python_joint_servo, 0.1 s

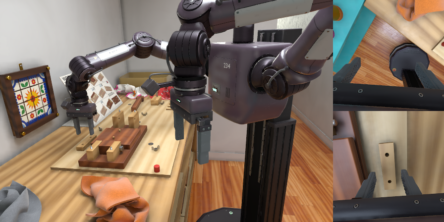R joints 111 17 -134 54 -70 38 -114, 641 -242 893, 0 0 -100, 87 -50 0, 50. L joints -13 135 27 115 -75 42 137, 413 307 1037, 0 0 -100, 0 -100 0, 110. Torso joints 637. Base. Camera 614 734 1279, -31 -89 -32, -94 34 -4
right.servo_j([1.934, 0.301, -2.347, 0.945, -1.215, 0.656, -1.988])
right.gripper.move(0.050)
left.servo_j([-0.231, 2.353, 0.471, 2.012, -1.306, 0.728, 2.398])
left.gripper.move(0.110)
torso.move(0.637)
base.move(0.000, 0.000, 0.000)

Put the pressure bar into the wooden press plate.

right.servo_j([1.923, 0.303, -2.345, 0.946, -1.206, 0.648, -1.984])
